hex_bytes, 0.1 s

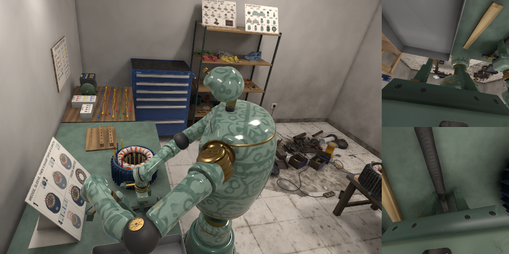R -144 960 852, -3 100 0, -32 -1 95, 37. L -133 781 616, 60 80 6, -14 3 99, 60. Base. Camera 1772, 6 49 87, 99 -11 0

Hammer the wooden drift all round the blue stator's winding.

809800727800800800A39800800800800800800752800800800
